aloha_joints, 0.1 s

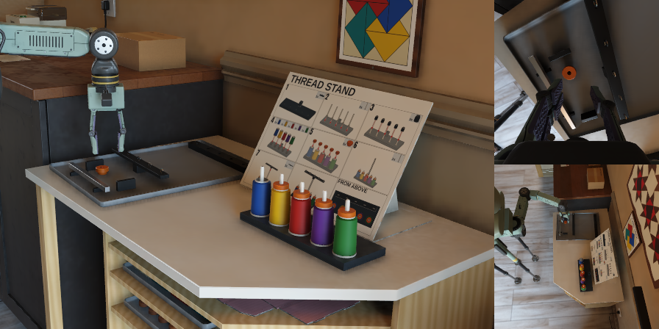R joints -82 95 92 115 86 86 89, 632 186 85, 0 -1 -100, 85 -52 0, 48. Torso joints 602. Base. Camera -231 -1182 538, 67 68 -30, 72 -69 2
[-1.431, 1.657, 1.600, 2.001, 1.498, 1.508, 1.556, 0.40, 0.602, 0.000, 0.000, 0.000]

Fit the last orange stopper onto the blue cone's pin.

[-1.450, 1.641, 1.640, 1.986, 1.534, 1.485, 1.578, 0.40, 0.598, 0.000, 0.000, 0.000]
